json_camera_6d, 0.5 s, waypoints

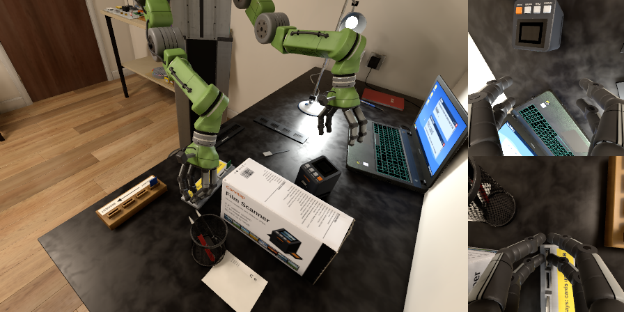R -107 108 647, -19 95 26, -86 -29 42, 0, tips 18 -7 147, 18 9 147, -18 8 147, -18 -9 147. L 331 -67 737, 11 90 42, -44 -33 83, 100, tips 18 58 146, 18 -58 147, -18 -58 147, -18 58 147. Base. Camera 1303, 8 -75 -66
{"right": {"position": [-0.107, 0.108, 0.647], "rotation": [-0.474, 0.141, -0.869, -0.859, -0.290, 0.421], "gripper": 0.000, "thumb": [0.018, -0.007, 0.147], "index": [0.018, 0.009, 0.147], "middle": [-0.018, 0.008, 0.147], "ring": [-0.018, -0.009, 0.147]}, "left": {"position": [0.331, -0.067, 0.737], "rotation": [-0.889, 0.279, -0.362, -0.443, -0.330, 0.834], "gripper": 0.100, "thumb": [0.018, 0.058, 0.146], "index": [0.018, -0.058, 0.147], "middle": [-0.018, -0.058, 0.147], "ring": [-0.018, 0.058, 0.147]}, "base": [0.000, 0.000, 0.000]}

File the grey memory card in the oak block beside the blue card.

{"right": {"position": [-0.110, 0.088, 0.628], "rotation": [-0.475, 0.139, -0.869, -0.857, -0.296, 0.422], "gripper": 0.001, "thumb": [0.018, -0.002, 0.145], "index": [0.018, 0.001, 0.144], "middle": [-0.018, 0.000, 0.143], "ring": [-0.018, -0.001, 0.143]}, "left": {"position": [0.331, -0.067, 0.737], "rotation": [-0.889, 0.280, -0.362, -0.443, -0.330, 0.834], "gripper": 0.100, "thumb": [0.018, 0.058, 0.146], "index": [0.018, -0.058, 0.147], "middle": [-0.018, -0.059, 0.146], "ring": [-0.018, 0.059, 0.147]}, "base": [0.000, 0.000, 0.000]}
